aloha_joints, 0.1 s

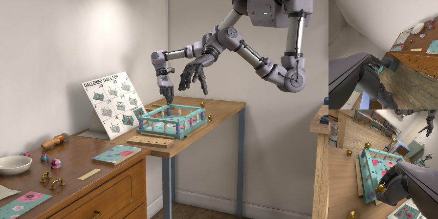R joints 19 37 54 67 -98 -119, 378 -499 111, 0 0 -100, -13 99 0, 19, tips 16 30 124, 22 65 125, 5 63 125, -11 40 62, -27 37 56. L joints 0 8 130 155 87 -164, 466 288 316, 12 33 -93, -88 -40 -26, 96, tips 15 12 123, 26 -105 124, 5 -106 125, -16 -106 122, -40 -102 103. Torso joints 667. Base. Camera 910 1766 604, -21 -95 -23, -98 22 -1
[0.001, 0.141, 2.269, 2.706, 1.516, -2.863, 1.00, 0.015, 0.012, 0.123, 0.026, -0.105, 0.124, 0.005, -0.106, 0.125, -0.016, -0.106, 0.122, -0.040, -0.102, 0.103, 0.328, 0.645, 0.949, 1.178, -1.709, -2.072, 0.19, 0.016, 0.030, 0.124, 0.022, 0.065, 0.125, 0.005, 0.063, 0.125, -0.011, 0.040, 0.062, -0.027, 0.037, 0.056, 0.667, 0.000, 0.000, 0.000]

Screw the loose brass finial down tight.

[0.001, 0.139, 2.268, 2.703, 1.515, -2.865, 1.00, 0.015, 0.012, 0.123, 0.026, -0.105, 0.124, 0.005, -0.106, 0.125, -0.016, -0.106, 0.122, -0.040, -0.102, 0.103, 0.075, 0.760, 1.209, 1.429, -1.357, -1.604, 0.04, 0.016, 0.042, 0.121, 0.022, 0.059, 0.123, 0.005, 0.055, 0.122, -0.011, 0.040, 0.060, -0.027, 0.037, 0.054, 0.667, 0.000, 0.000, 0.000]
